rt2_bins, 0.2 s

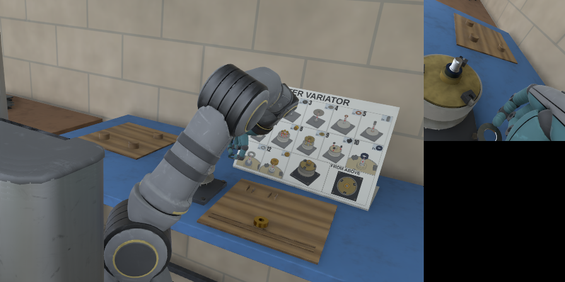R 501 26 108, -15 14 -98, 68 73 0, 13, tips 15 21 91, 15 56 92, 5 37 55. Base. Camera -340 -296 456, 86 40 -32, 45 -89 9

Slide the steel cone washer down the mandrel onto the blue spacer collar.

0 122 149 136 128 129 141 255 128 128 128 128 128 128 128 128 128 128 128 128
